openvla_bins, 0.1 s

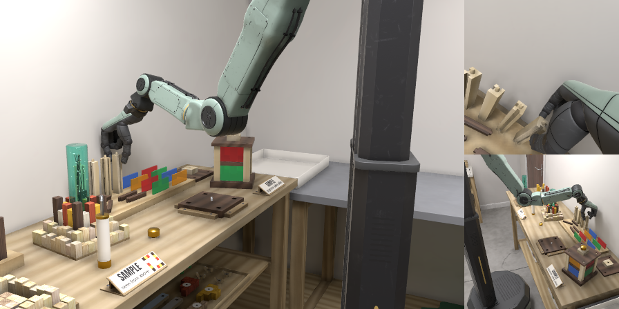R -366 10 1575, -1 98 22, -89 -11 44, 18, tips 19 30 148, 20 82 150, 8 53 89, -13 48 80. Base. Camera 467, 1 -98 -21

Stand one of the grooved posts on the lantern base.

128 128 128 128 128 128 26 128 129 128 128 127 128 128 128 128 128 128 128 128 128 128
